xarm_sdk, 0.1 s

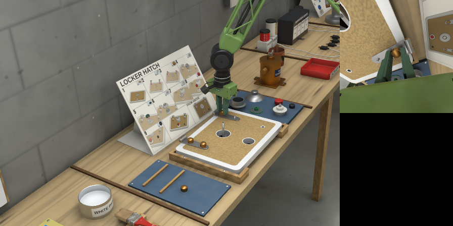R 739 -188 53, 0 0 -100, 57 -82 0, 21. Base. Camera 1112 1419 979, -9 -87 -48, -99 14 -7
arm.set_servo_cartesian([739.3, -187.7, 52.8, 179.7, -0.1, 34.6])
arm.set_gripper_position(174)
base.move(0.0, 0.0, 0.0)

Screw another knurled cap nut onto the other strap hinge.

arm.set_servo_cartesian([739.4, -187.7, 53.0, 179.8, -0.2, 14.5])
arm.set_gripper_position(128)
